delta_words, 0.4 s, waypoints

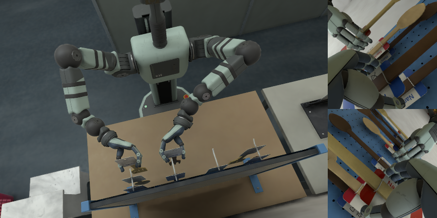R -174 731 107, 25 13 -96, 97 1 26, 45, tips 13 9 104, 18 70 105, 3 63 104, -10 66 102. L -16 728 135, 19 12 -97, 98 3 19, 46, tips 13 -6 104, 18 -67 105, 4 -62 105, -11 -65 101. Base. Camera 1044, -7 91 41, 100 7 0

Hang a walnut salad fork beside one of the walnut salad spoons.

R right 1 tipaway 0 close 16t500515499i500490499m500498500r500497499 L left 10 near 16 tipaway 0 close 15t500486499i500510499m500501499r500502500 B500500500
